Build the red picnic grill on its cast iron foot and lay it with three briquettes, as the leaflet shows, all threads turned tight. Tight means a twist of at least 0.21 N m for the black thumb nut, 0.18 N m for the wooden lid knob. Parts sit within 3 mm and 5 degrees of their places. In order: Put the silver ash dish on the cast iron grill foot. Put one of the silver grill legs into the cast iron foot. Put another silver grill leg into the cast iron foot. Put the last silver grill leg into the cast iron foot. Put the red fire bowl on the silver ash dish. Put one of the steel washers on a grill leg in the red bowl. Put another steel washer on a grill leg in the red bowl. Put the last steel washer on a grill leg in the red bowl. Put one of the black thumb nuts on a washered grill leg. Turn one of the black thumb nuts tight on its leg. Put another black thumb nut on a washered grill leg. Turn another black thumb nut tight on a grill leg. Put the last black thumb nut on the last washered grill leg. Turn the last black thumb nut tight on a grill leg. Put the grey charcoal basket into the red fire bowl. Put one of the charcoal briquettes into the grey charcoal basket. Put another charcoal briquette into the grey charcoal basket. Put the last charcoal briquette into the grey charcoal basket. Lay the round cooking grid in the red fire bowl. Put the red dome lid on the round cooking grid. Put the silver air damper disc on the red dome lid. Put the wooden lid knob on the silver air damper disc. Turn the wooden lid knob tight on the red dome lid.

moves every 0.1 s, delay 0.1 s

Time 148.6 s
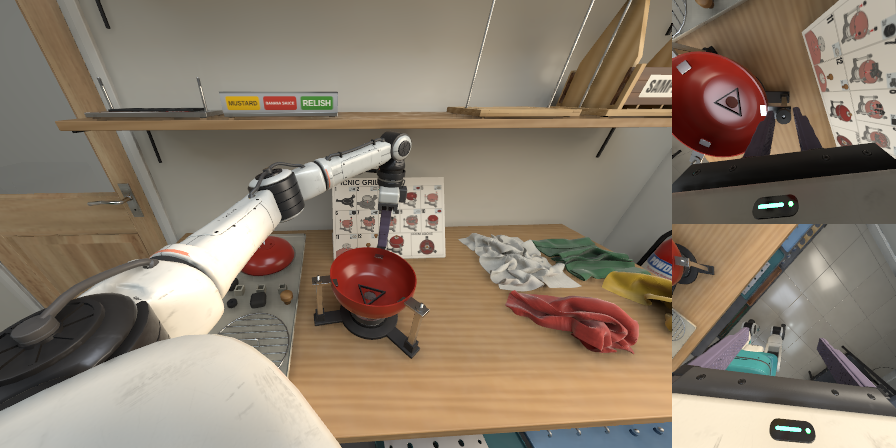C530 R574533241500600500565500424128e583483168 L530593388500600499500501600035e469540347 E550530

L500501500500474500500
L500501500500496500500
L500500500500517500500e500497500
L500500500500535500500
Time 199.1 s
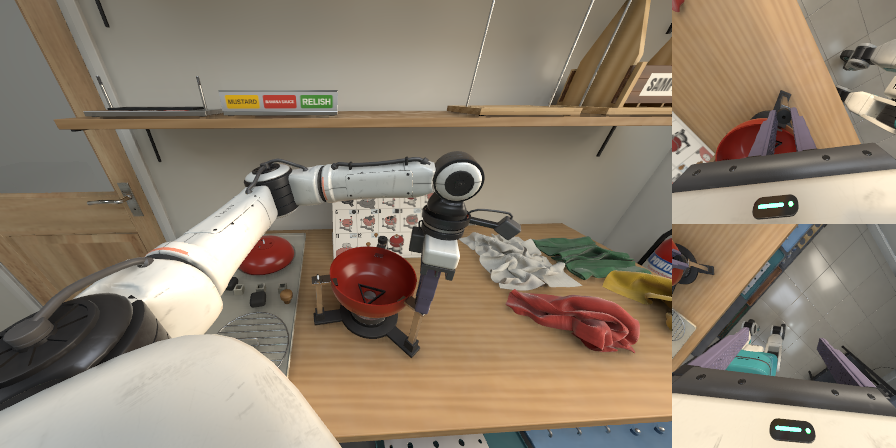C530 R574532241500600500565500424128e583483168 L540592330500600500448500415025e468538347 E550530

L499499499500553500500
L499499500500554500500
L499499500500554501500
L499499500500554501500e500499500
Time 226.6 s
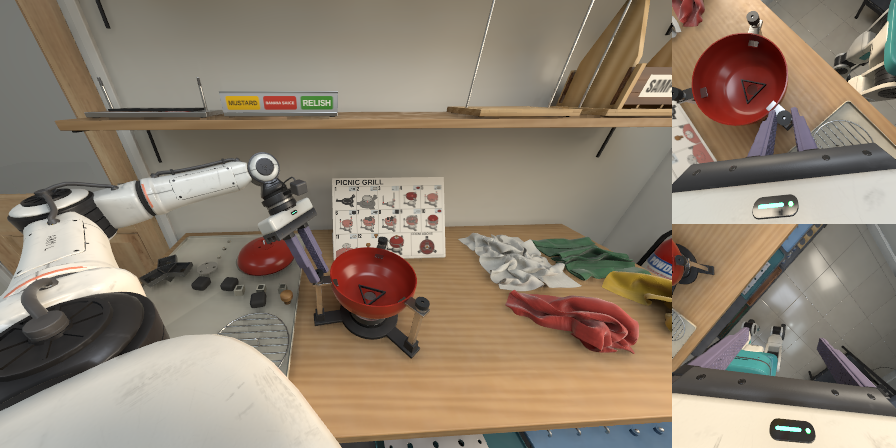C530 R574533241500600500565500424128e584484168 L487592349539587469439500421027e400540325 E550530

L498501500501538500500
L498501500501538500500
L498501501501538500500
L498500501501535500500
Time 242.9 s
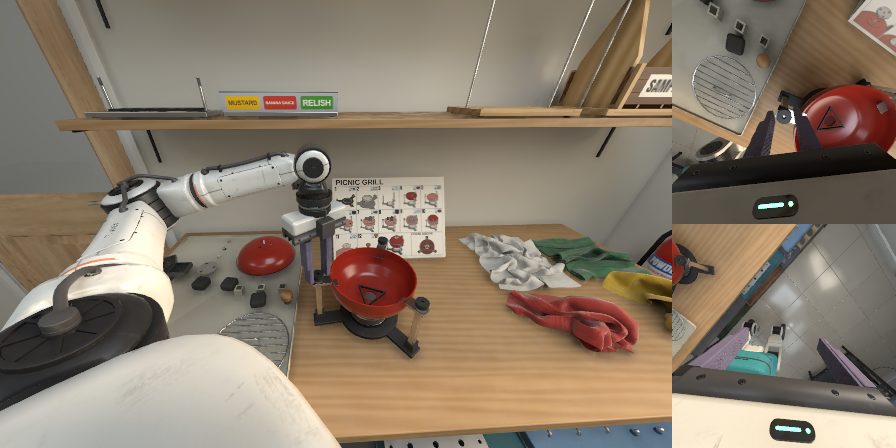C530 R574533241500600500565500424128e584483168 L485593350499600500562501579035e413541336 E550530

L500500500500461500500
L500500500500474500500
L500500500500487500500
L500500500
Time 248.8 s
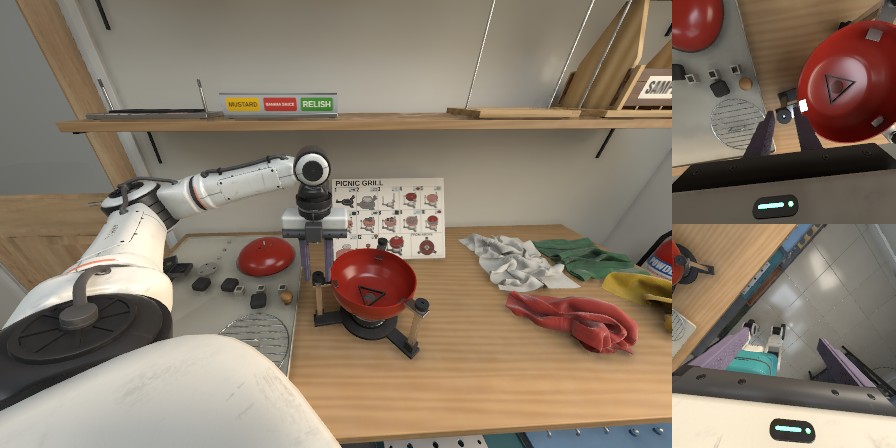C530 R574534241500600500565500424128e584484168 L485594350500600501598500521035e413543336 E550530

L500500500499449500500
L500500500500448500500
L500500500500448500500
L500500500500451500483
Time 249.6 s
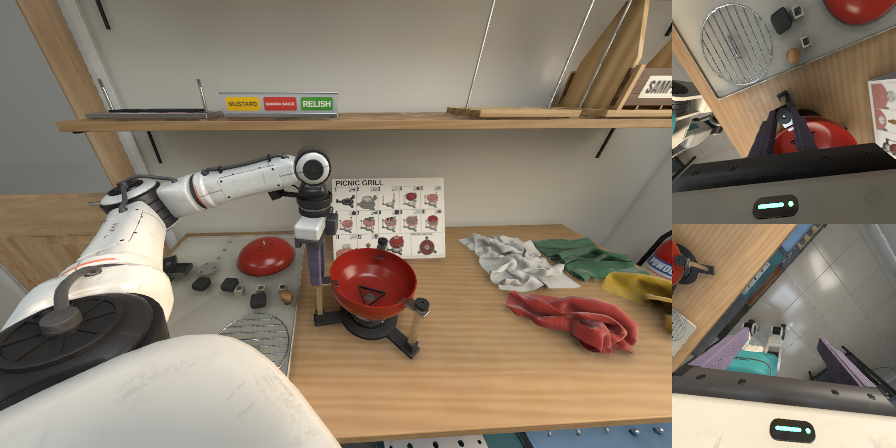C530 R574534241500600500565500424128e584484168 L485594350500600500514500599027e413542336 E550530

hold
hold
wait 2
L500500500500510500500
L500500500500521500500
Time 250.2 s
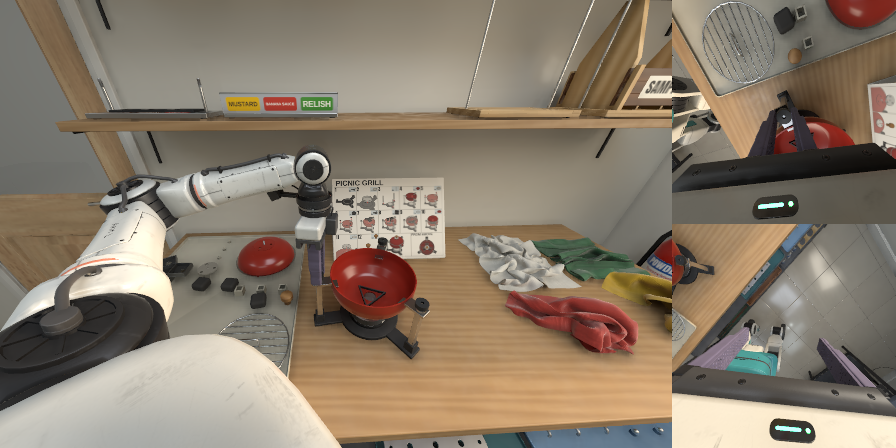C530 R574534241500600500565500424128e584484168 L485594350500600500515500599027e414542336 E550530

L500500500500534500500
L500500500500546500500
L500500500500550500500
L500500500500551500500
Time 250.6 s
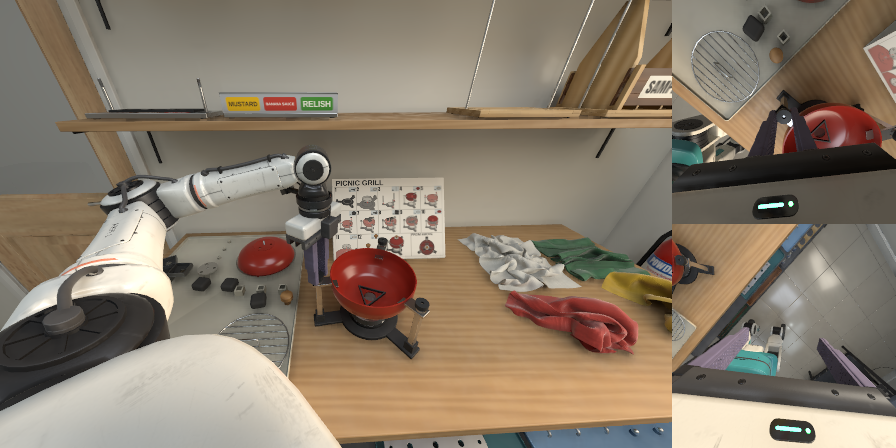C530 R574534241500600500565500424128e584484168 L485594350500600500567500574027e414542336 E550530

L500500500500552500500
L500499500500552500500
L499499500500551500500
L499499500500551500500
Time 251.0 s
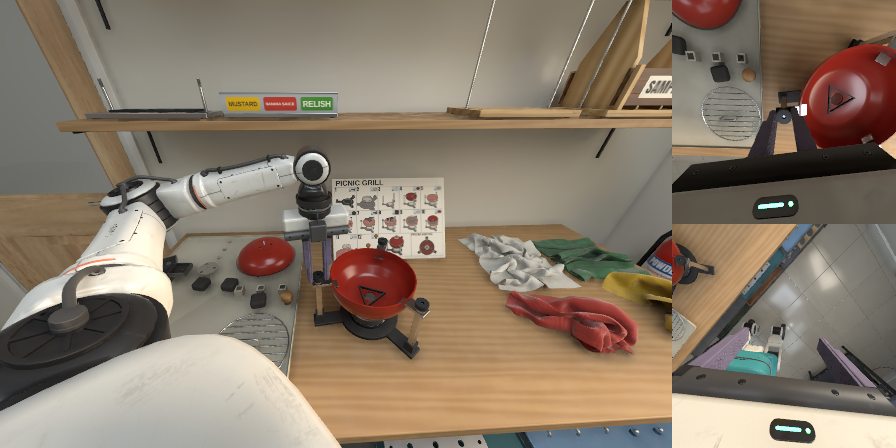C530 R574534241500600500565500424128e584484168 L485594350500600500600500504027e413542336 E550530

L500499500500552500500
L500499500500552501500
L500499500501551500500
L499499500500551500500
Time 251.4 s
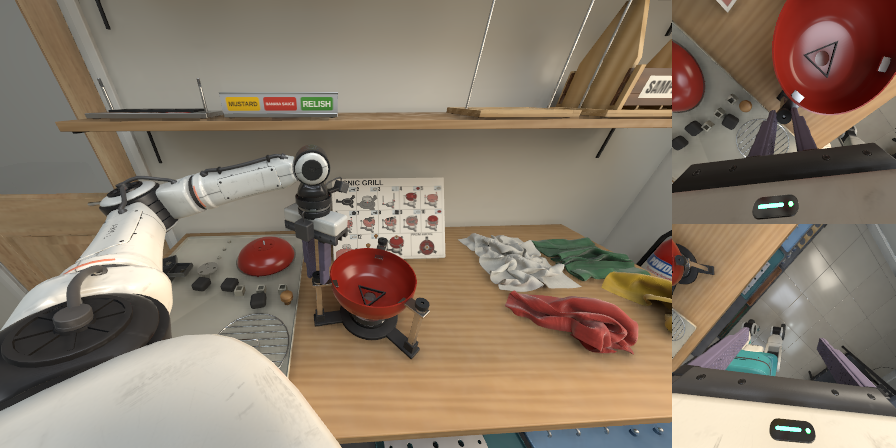C530 R574534241500600500565500424128e584484168 L486594350500600500573500432026e413542336 E550530

L499499500500552500500
L500499500500552500500
L500499500501551500500
L500499500501551500500
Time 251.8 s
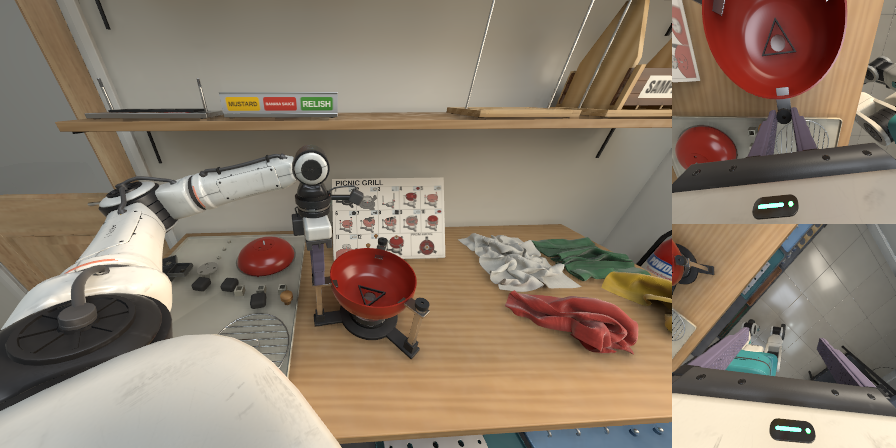C530 R574534241500600500565500424128e584484168 L485594350500600500502500400026e413543336 E550530

L500499500500552500500
L500499500500552500500
L500499500501551500500e499497501
L500499500501551500500
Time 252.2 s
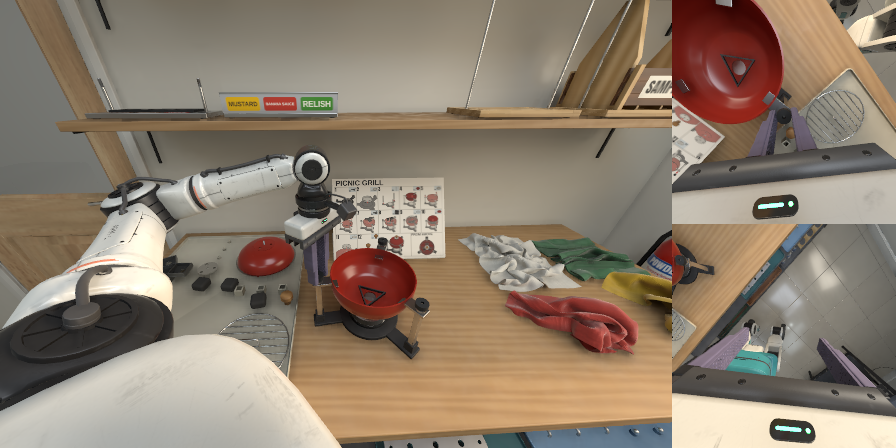C530 R574534241500600500565500424128e584484168 L485594350500600500430500428026e413542336 E550530

L500499500500552500500
L500499500500552500500
L500499500500552500490
L500499500500549500510
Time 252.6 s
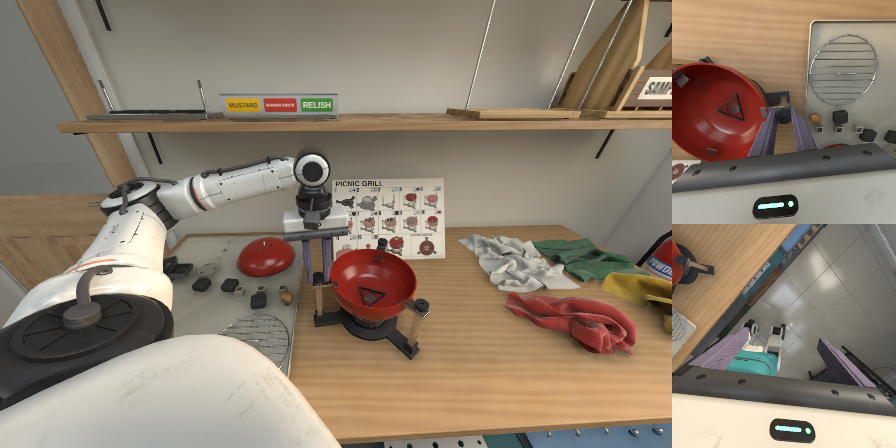C530 R574534241500600500565500424128e584484168 L485594350500600500400500500026e413543336 E550530

L500499500500538500509
L500499500500525500500
L500500500500504500500
L500501500500484500500
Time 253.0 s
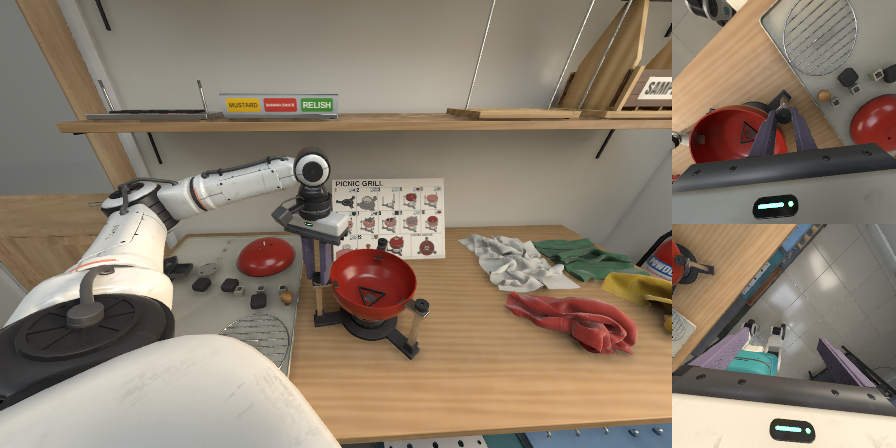C530 R574534241500600500565500424128e584484168 L485594350500600500412500547036e413543336 E550530

L500501500500467500500
L500500500500454500500
L500500500500449500500
L500500500500449500500
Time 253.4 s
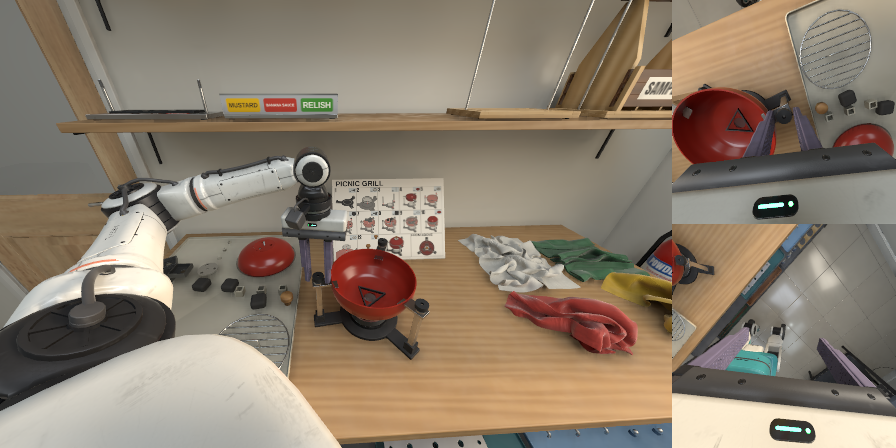C530 R574534241500600500565500424128e584484168 L485594350500600500400500492035e413543336 E550530

L500500500500449500500
L500500500500448500500
L500500500500448500500
L500500500500449500500
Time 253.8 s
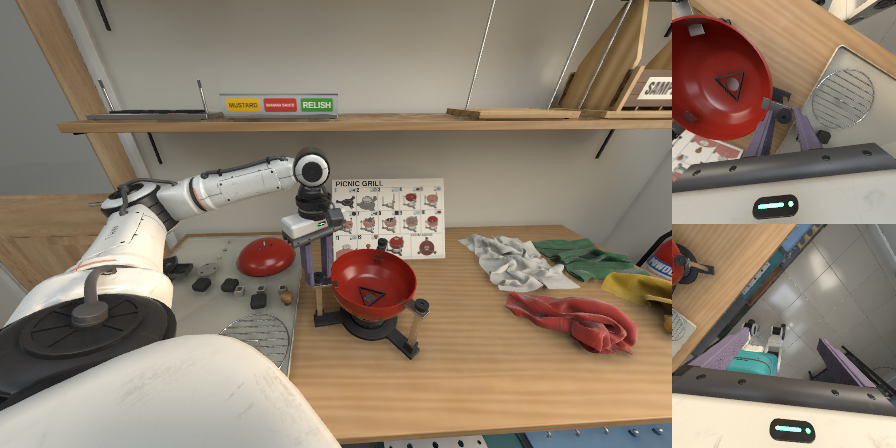C530 R574534241500600500565500424128e584484168 L486594350500600500436500423035e413543336 E550530

L500500500500449500500
L500500500500448500500
Re500501500 L500500500500448500500e499496500
L500500500500449500500
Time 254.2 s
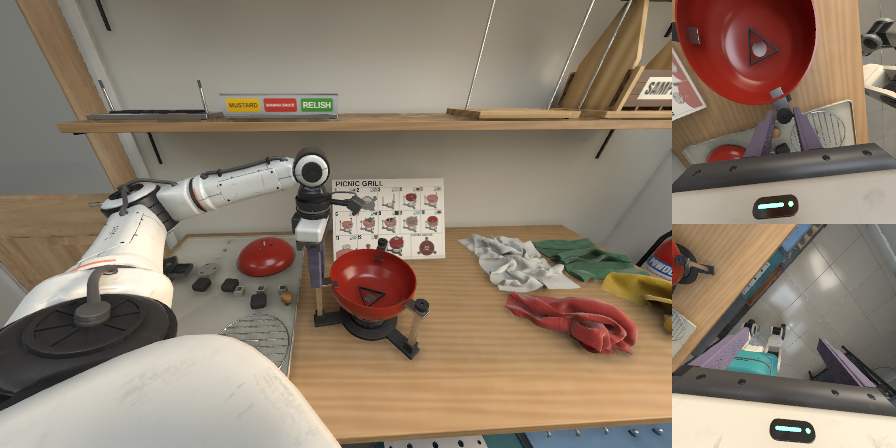C530 R574534241500600500565500424128e584484168 L485594350500600501510501400035e413543336 E550530

L500499500500449500500
L499501499499449500500
L500500500500448500500
L500500500500448500500
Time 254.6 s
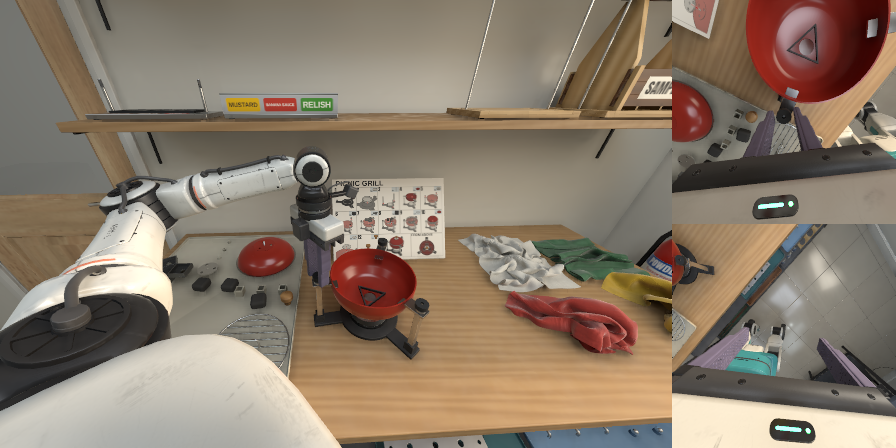C530 R574534241500600500565500424128e584484168 L485594350500600500578500437035e413542336 E550530

L500500500500449500500
L500500500500449500500
L500500500500449500500
L500500500500448499500
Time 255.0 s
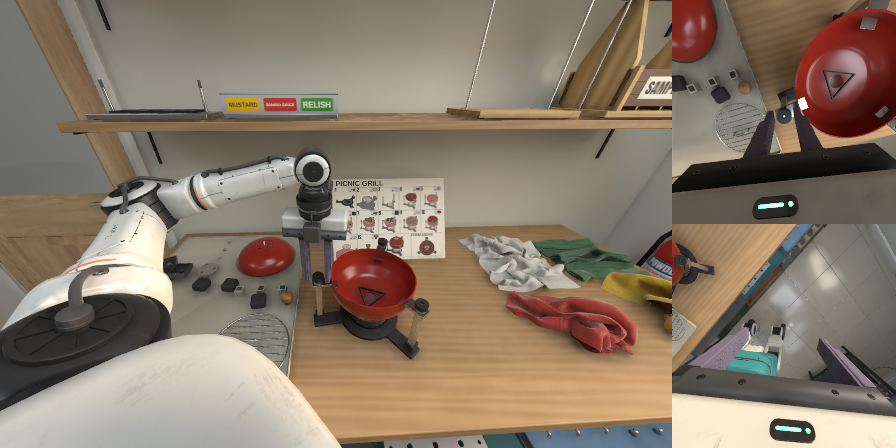C530 R574534241500600500565500424128e584484168 L485594350499600500599501511035e414543336 E550530

L500500500500448499500
L500500500500449500500
L500500500500449500500
L500500500500451500483
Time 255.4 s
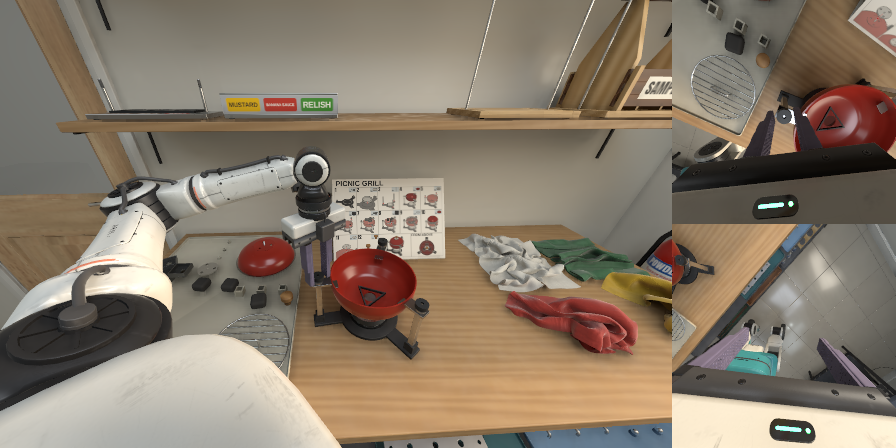C530 R574534241500600500565500424128e584484168 L485594350500600500554500584035e413543336 E550530

L500500500500461500500
L500500500500474500500
L500500500500487500500
hold
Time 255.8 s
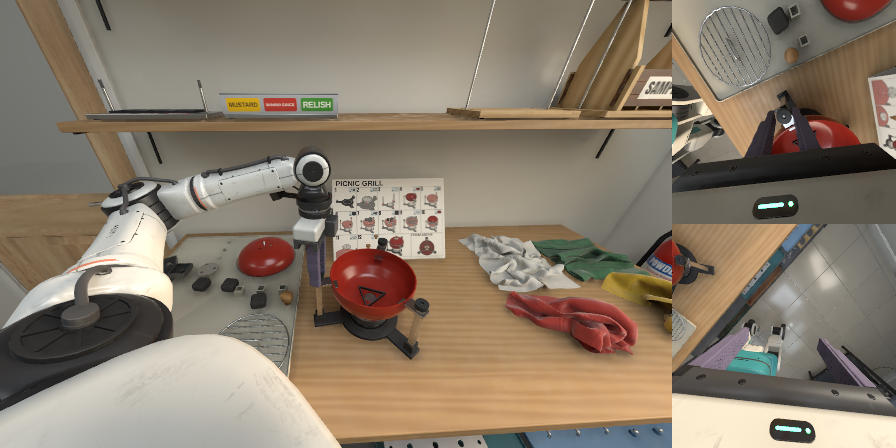C530 R574534241500600500565500424128e584484168 L485594350500600500515500599027e414543336 E550530

hold
L500500500500500500500
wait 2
L500500500500508500500
L500500500500518500500
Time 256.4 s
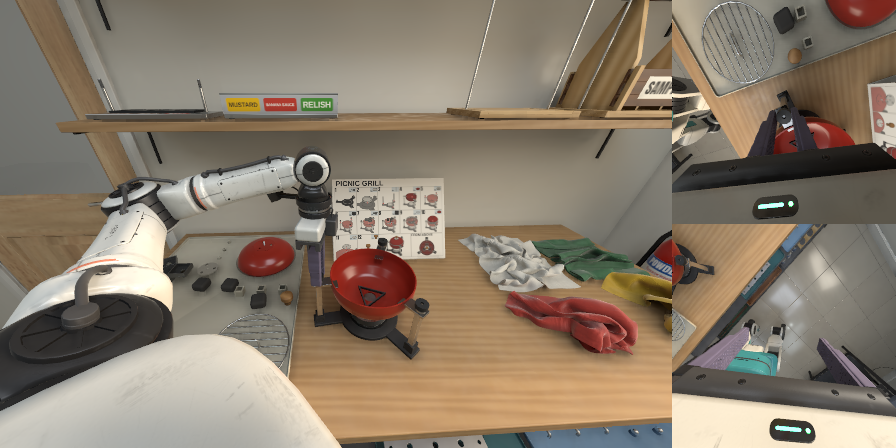C530 R574534241500600500565500424128e584484168 L485594350500600500518500598027e413543336 E550530

L500500500500533500500
L500500500500547500500
L500500500500553500500
L500500500500554500500
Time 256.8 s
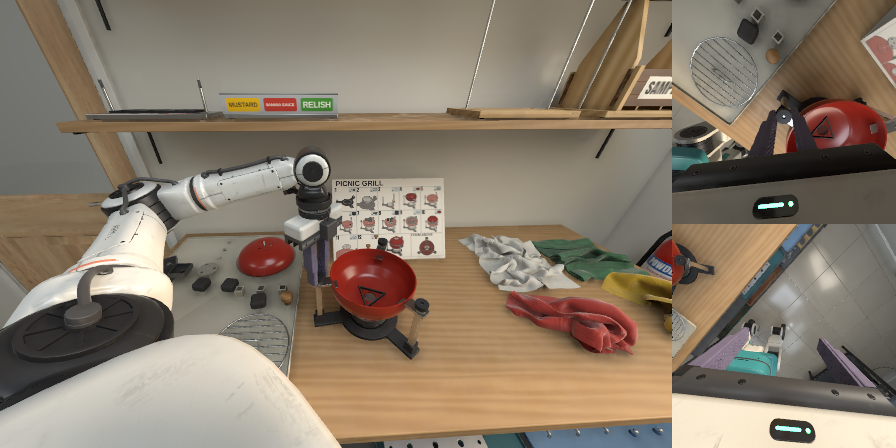C530 R574534241500600500565500424128e584484168 L485594350500600500574500568027e413543336 E550530

L500500500500554500500
L500500500500554500500
L500500500500554500500
L500500500500551500500
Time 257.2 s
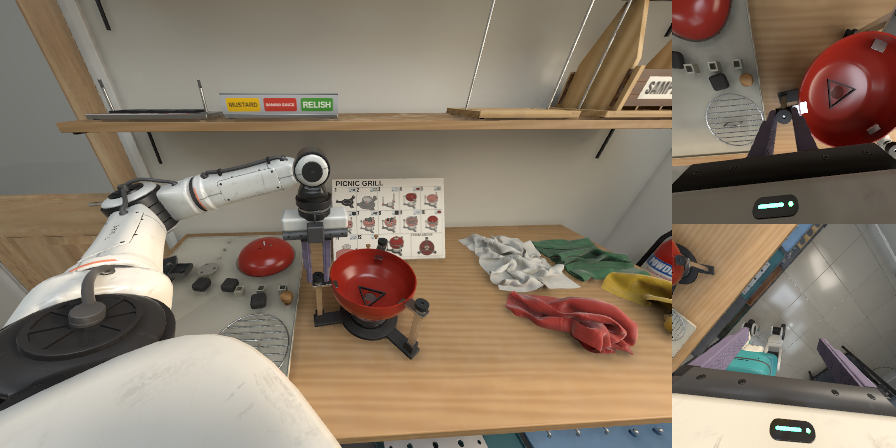C530 R574534241500600500565500424128e584484168 L485594350500600500600500491027e413543336 E550530

L500500500500539500500
L500500500500525500500
L500499500500519500500
L500499500500518500500
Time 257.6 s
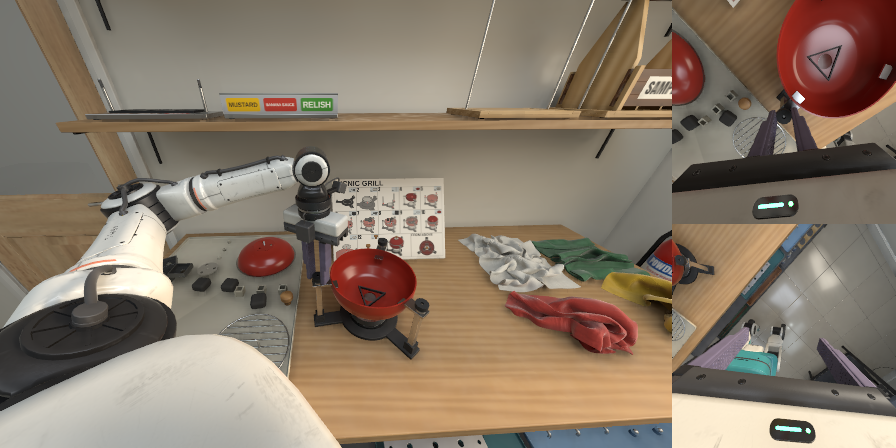C530 R574534241500600500565500424128e584484168 L485594350500600500585500447027e413543336 E550530

L500500500500518500500
L500499500500520500500
L500499500500533500500
L500499500501547500500
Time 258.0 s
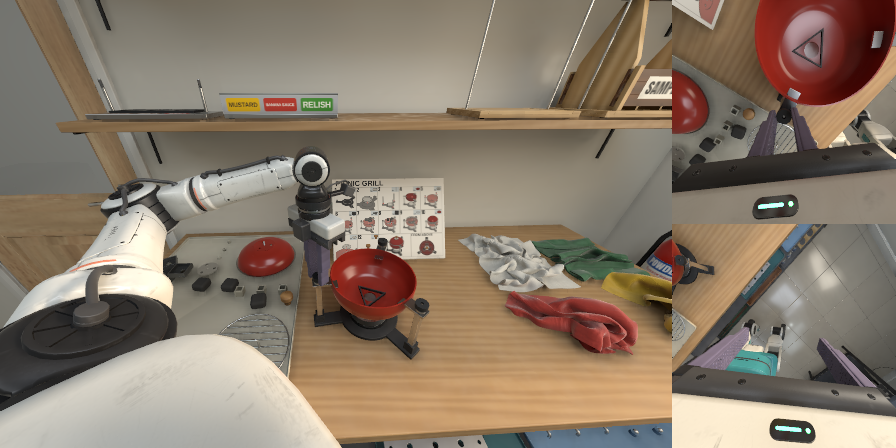C530 R574534241500600500565500424128e584484168 L485594350500600500559500419027e413543336 E550530

L500499500501552500500
L500499500500552500500
L500499500500543500500
L500499500501532500500
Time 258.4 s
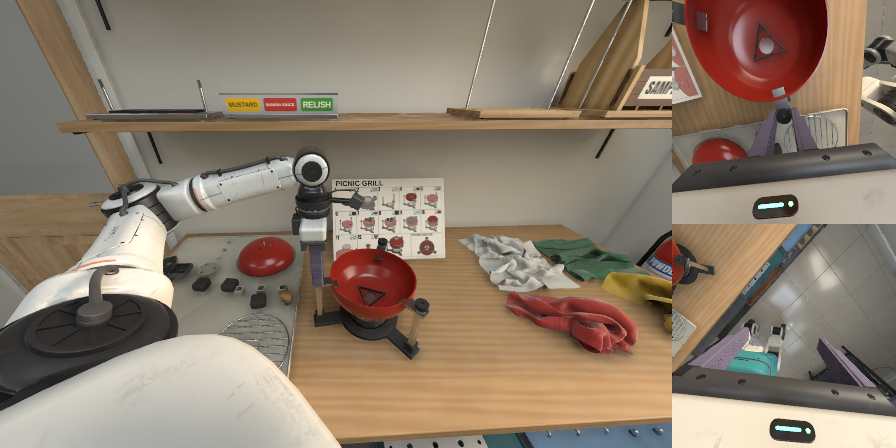C530 R574534241500600500565500424128e584484168 L486594350501600500489500401027e413544336 E550530

L500499500501527500500
L500499500500526500500
L500499500500519500500
L500499500501512500500
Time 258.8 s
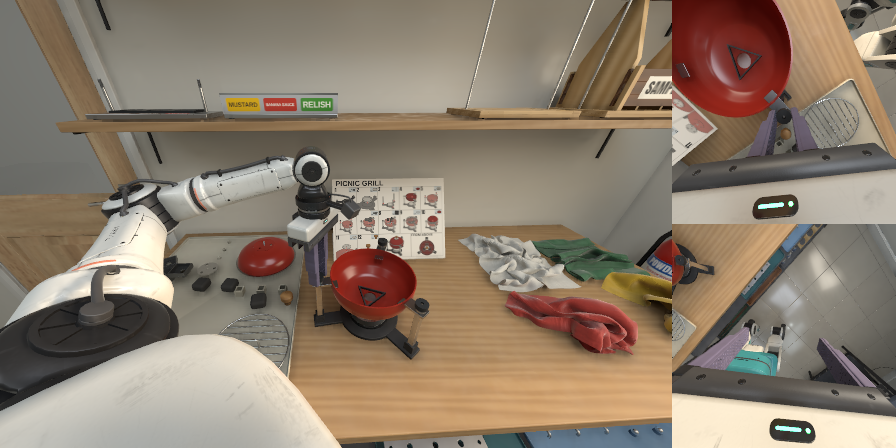C530 R574534241500600500565500424128e584484168 L486594350500600500454500411027e413544336 E550530

L500499500500509500500
L500499500500509500500
L500499500500509500500
L500499501500510500500
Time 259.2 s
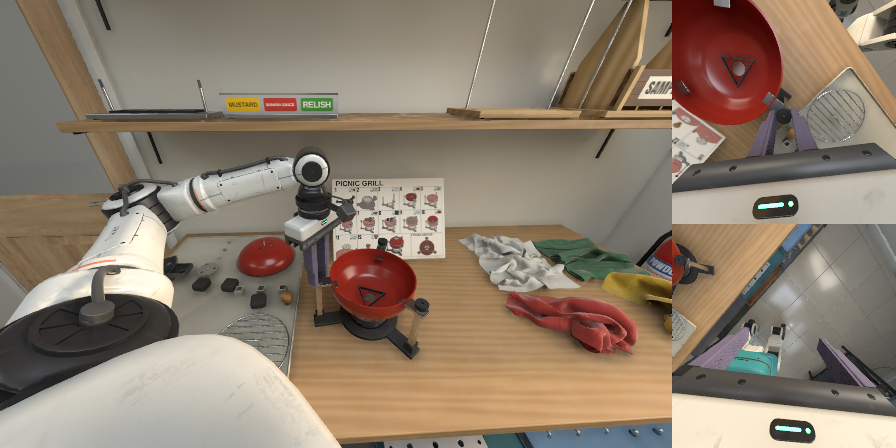C530 R574534241500600500565500424128e584484168 L486594350500600500442500419027e413544336 E550530

L500499500500517500500
L500499500500522500500e499497501
L500499501500519500500
L500499501501513500500
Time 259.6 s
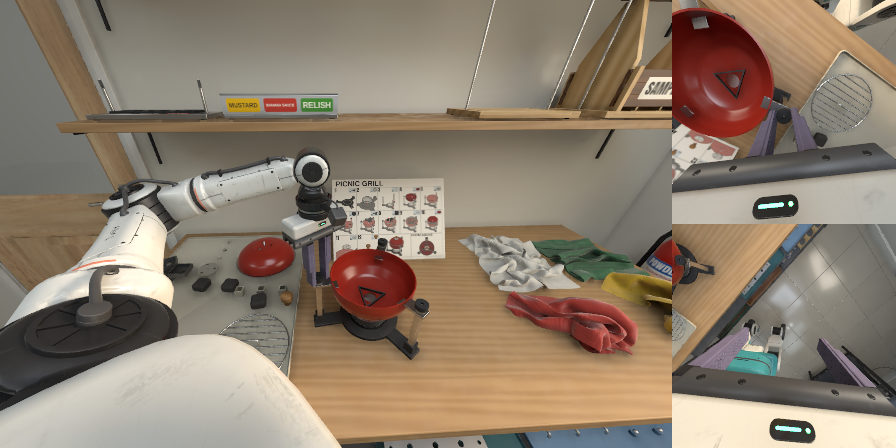C530 R574534241500600500565500424128e584484168 L485595350500600499422500438027e413543336 E550530

L500500500501510500500
L500500500500509500500
L500500500500509500500
L500500500500509500500
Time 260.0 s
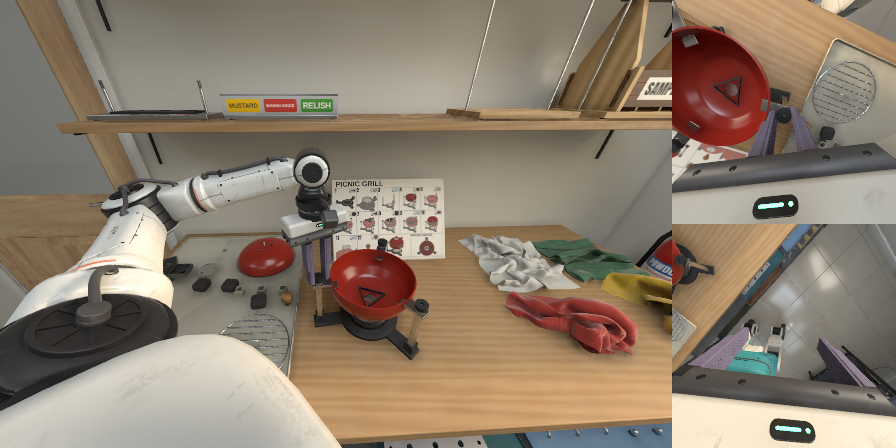C530 R574535241500600500565500424128e584484168 L485595350500600500414500450027e413543336 E550530

L500500500500509500500
L500500500500509500500
L500500500500509500490
L500500500500509500500
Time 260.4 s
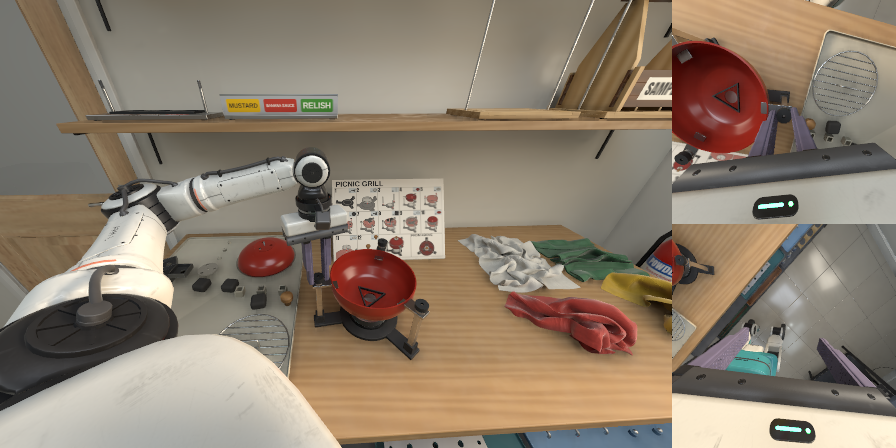C530 R574534241500600500565500424128e584484168 L485595350500600500407500462026e413543336 E550530

L500500500500508500500
L500500500500510500500
L500500500500517500500
L500500500500523500500
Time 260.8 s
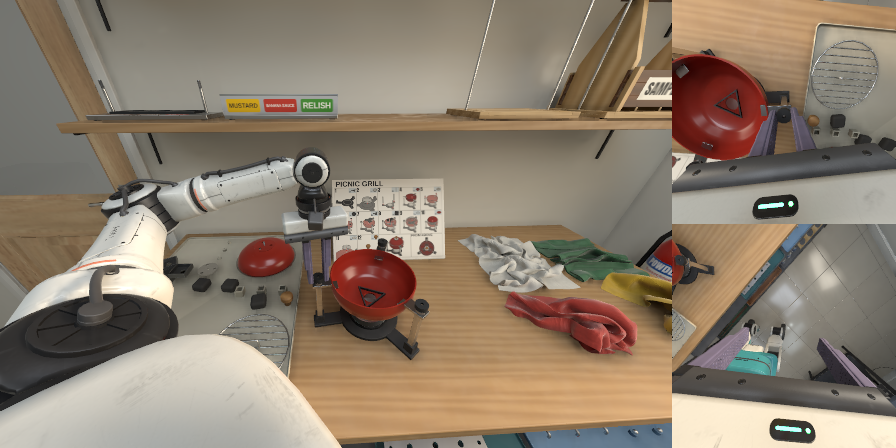C530 R574534241500600500565500424128e584484168 L485595350500600500402500479025e413544336 E550530

L500500500500520500500
L500500500500498500500
hold
hold
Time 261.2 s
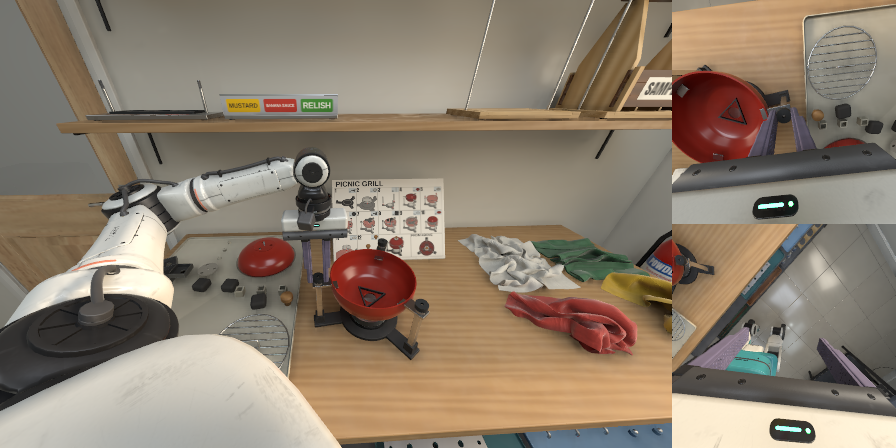C530 R574534241500600500565500424128e584484168 L485595350500600500401500488025e413544336 E550530

hold
hold
L500500500500504500500
L500500500500508500500
L500500500500511500500
